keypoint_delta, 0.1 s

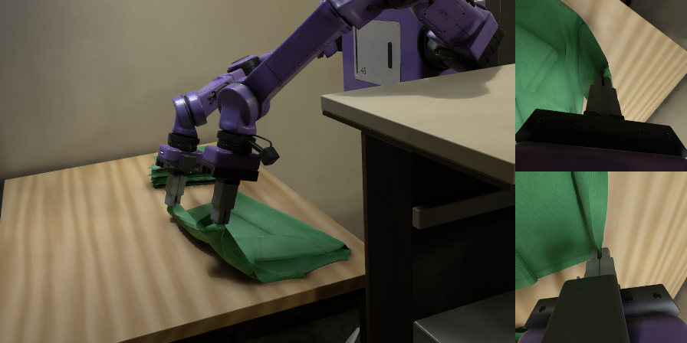R -235 478 1258, -28 94 -18, -78 -34 -52, 4. L -102 412 987, -28 94 -19, -78 -34 -52, 2. Base. Camera 526, -3 32 95, 100 8 0

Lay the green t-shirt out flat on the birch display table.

R508498507499501498493496494 L521488514497498500490496495 B500500500
